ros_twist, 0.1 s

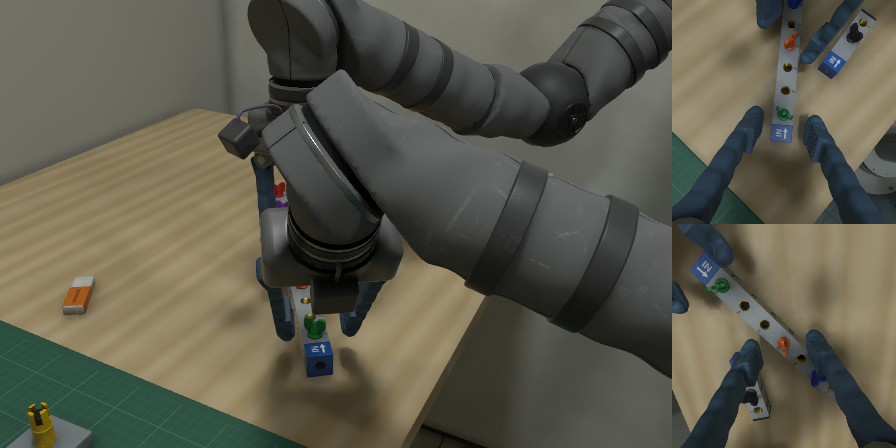R 629 -86 860, 3 4 -100, 84 -55 0, 46. L 624 24 861, -1 -54 -84, -100 2 0, 43. Camera 686 507 1207, -14 -88 -46, -99 15 1

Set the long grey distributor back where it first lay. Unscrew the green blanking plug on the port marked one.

right_twist: {linear: {x: 0.002, y: -0.064, z: 0.037}, angular: {x: 0.49, y: -0.19, z: 0.53}}
right_gripper: {position: 0.046}
left_twist: {linear: {x: -0.004, y: -0.013, z: 0.041}, angular: {x: 0.53, y: -0.11, z: -0.45}}
left_gripper: {position: 0.029}
